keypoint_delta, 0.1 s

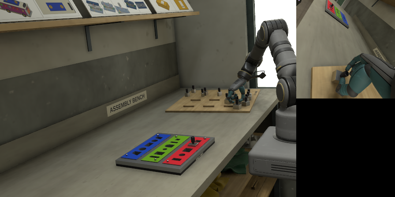R 365 396 1556, -3 100 -1, -95 -3 -32, 13, tips 14 21 90, 14 57 91, 5 37 62. Base. Camera 433, -2 21 98, 99 10 0

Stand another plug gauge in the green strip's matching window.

R500500500494499498506500502t500505500i500496500m500500499 B500500500
